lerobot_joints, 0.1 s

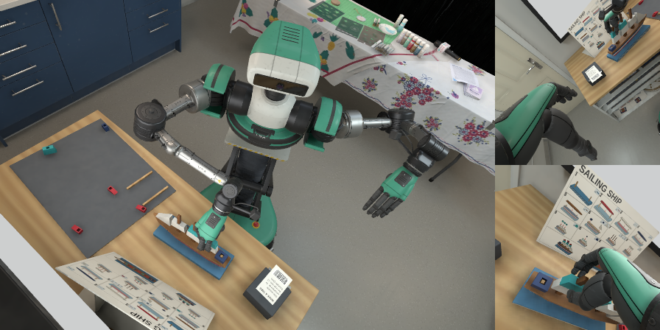R joints 106 30 -101 107 58 -85 101, 526 -51 162, 2 3 -100, 94 -34 1, 28, tips 15 25 124, 24 68 126, 6 68 125, -10 40 62, -22 40 57. L joints 93 118 -50 120 124 -84 -18, 297 412 364, 0 0 -100, -87 49 1, 96, tips 15 12 123, 21 -106 124, 4 -106 125, -13 -107 122, -28 -104 102. Torso joints 244. Base. Camera 894 -8 1146, -59 -1 -81, -25 95 17
{"right_j1.pos": 106.3, "right_j2.pos": 30.4, "right_j3.pos": -100.9, "right_j4.pos": 107.5, "right_j5.pos": 57.9, "right_j6.pos": -85.5, "right_j7.pos": 101.2, "right_grip.pos": 29, "right_thumb_x.pos": 14.8, "right_thumb_y.pos": 25.4, "right_thumb_z.pos": 124.5, "right_index_x.pos": 23.9, "right_index_y.pos": 68.4, "right_index_z.pos": 125.8, "right_middle_x.pos": 6.0, "right_middle_y.pos": 67.8, "right_middle_z.pos": 125.0, "right_ring_x.pos": -10.1, "right_ring_y.pos": 40.0, "right_ring_z.pos": 62.1, "right_little_x.pos": -21.7, "right_little_y.pos": 39.6, "right_little_z.pos": 57.2, "left_j1.pos": 92.7, "left_j2.pos": 117.7, "left_j3.pos": -50.3, "left_j4.pos": 119.8, "left_j5.pos": 124.0, "left_j6.pos": -84.5, "left_j7.pos": -18.3, "left_grip.pos": 100, "left_thumb_x.pos": 15.0, "left_thumb_y.pos": 12.0, "left_thumb_z.pos": 123.1, "left_index_x.pos": 21.1, "left_index_y.pos": -105.7, "left_index_z.pos": 124.2, "left_middle_x.pos": 4.0, "left_middle_y.pos": -106.2, "left_middle_z.pos": 125.3, "left_ring_x.pos": -12.5, "left_ring_y.pos": -106.9, "left_ring_z.pos": 121.5, "left_little_x.pos": -28.1, "left_little_y.pos": -104.4, "left_little_z.pos": 102.2, "t1.pos": 243.7, "forward.pos": 0.0, "left.pos": 0.0, "turn_left.pos": 0.0}

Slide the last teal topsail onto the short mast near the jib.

{"right_j1.pos": 108.0, "right_j2.pos": 30.6, "right_j3.pos": -98.8, "right_j4.pos": 107.4, "right_j5.pos": 60.2, "right_j6.pos": -87.2, "right_j7.pos": 99.5, "right_grip.pos": 29, "right_thumb_x.pos": 14.9, "right_thumb_y.pos": 25.2, "right_thumb_z.pos": 124.5, "right_index_x.pos": 23.9, "right_index_y.pos": 67.4, "right_index_z.pos": 125.8, "right_middle_x.pos": 6.0, "right_middle_y.pos": 67.9, "right_middle_z.pos": 125.0, "right_ring_x.pos": -10.1, "right_ring_y.pos": 40.0, "right_ring_z.pos": 63.3, "right_little_x.pos": -21.7, "right_little_y.pos": 39.6, "right_little_z.pos": 59.2, "left_j1.pos": 92.7, "left_j2.pos": 117.7, "left_j3.pos": -50.3, "left_j4.pos": 119.9, "left_j5.pos": 124.0, "left_j6.pos": -84.5, "left_j7.pos": -18.3, "left_grip.pos": 100, "left_thumb_x.pos": 15.0, "left_thumb_y.pos": 12.0, "left_thumb_z.pos": 123.1, "left_index_x.pos": 21.1, "left_index_y.pos": -105.7, "left_index_z.pos": 124.2, "left_middle_x.pos": 4.0, "left_middle_y.pos": -106.2, "left_middle_z.pos": 125.3, "left_ring_x.pos": -12.6, "left_ring_y.pos": -106.9, "left_ring_z.pos": 121.5, "left_little_x.pos": -28.1, "left_little_y.pos": -104.4, "left_little_z.pos": 102.2, "t1.pos": 243.8, "forward.pos": 0.1, "left.pos": 0.0, "turn_left.pos": 0.0}
